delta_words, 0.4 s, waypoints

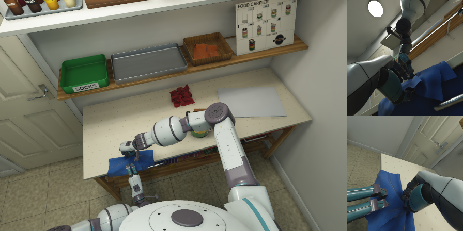R -312 1199 545, -2 100 0, -95 -2 32, 0, tips 19 57 150, 30 66 153, 6 66 154. L -293 1232 461, -40 38 84, 17 93 -34, 36, tips 22 -30 153, 30 -86 155, 6 -87 155. Base. Camera 2036, -2 81 58, 100 2 0

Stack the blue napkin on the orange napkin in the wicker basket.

R right 0t505515493i499487494m500494497 L right 1 up 3 near 3 close 9t500496499i500503499m500503500 B500500500
